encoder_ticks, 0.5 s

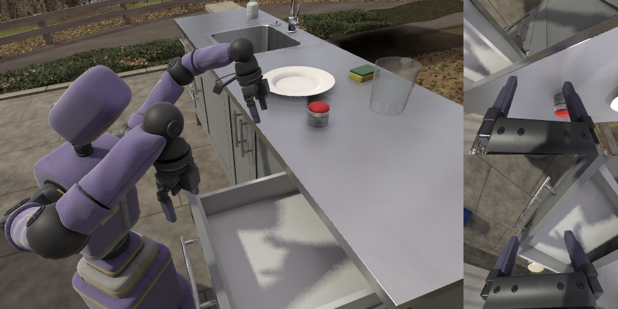R joints 132 15 -76 77 -65 115 -109, 370 -18 985, 0 0 -100, 0 100 0, 68. L joints 6 122 26 83 117 -94 15, 372 364 980, 25 3 -97, -14 99 0, 68. Torso joints 163. Camera 666 -323 1398, -40 69 -60, 89 45 -7
3546,2213,1182,2922,1305,3358,812,68,2114,3433,2339,2992,3380,982,2213,68,163

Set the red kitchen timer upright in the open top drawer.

3546,2214,1182,2923,1305,3358,812,68,2066,3416,2339,2907,3264,1187,2240,68,163
